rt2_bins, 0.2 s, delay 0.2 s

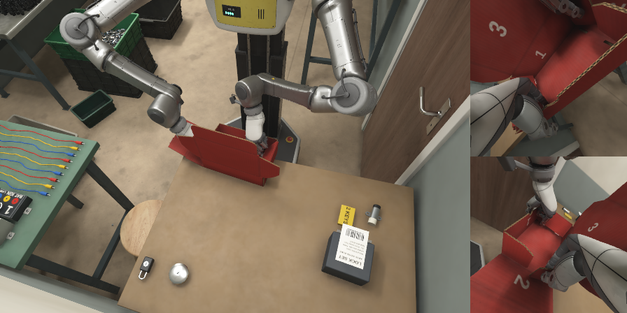R 505 -68 901, -2 1 -100, 14 99 1, 0, tips 17 42 133, 19 55 135, 7 49 68, -11 47 60. L 410 131 877, -20 36 -91, -98 -5 19, 25, tips 15 -29 135, 13 -94 138, 7 -47 80, -11 -44 71. Base. Camera 1036 279 1808, -49 -21 -84, -28 96 -7

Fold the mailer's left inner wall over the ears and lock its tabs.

0 128 128 128 128 128 128 255 128 128 128 128 128 128 128 128 128 128 128 128 132 128 145 128 128 128 187 128 128 128 128 128 128 128 128 128 128 128 128 128 128 128
